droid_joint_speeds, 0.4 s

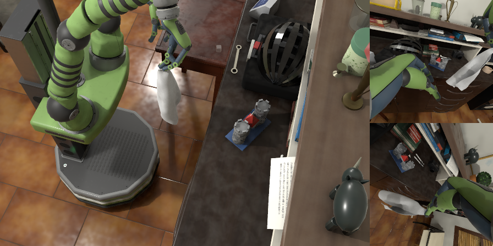R joints 109 -32 113 45 -26 105 0, 484 -209 1555, -30 -44 -84, 94 -27 -19, 0, tips 16 32 146, 15 46 146, 7 37 70. L joints -32 -14 17 114 -34 43 85, 397 -16 1435, 17 -65 -74, -98 -21 -4, 20, tips 17 -15 147, 15 -65 144, 7 -35 80. Torso joints 528. Camera 739 -908 2548, -13 47 -88, 96 28 1

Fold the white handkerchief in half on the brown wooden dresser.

[0.01, -0.01, 0.00, -0.01, 0.00, 0.01, 0.00, 1.00, 0.000, 0.000, 0.000, 0.000, 0.000, 0.000, 0.000, 0.000, 0.000, 0.00, 0.00, 0.00, 0.00, 0.00, 0.00, 0.00, 0.85, 0.000, 0.000, 0.000, 0.000, 0.000, 0.000, 0.000, 0.000, 0.000, 0.000]
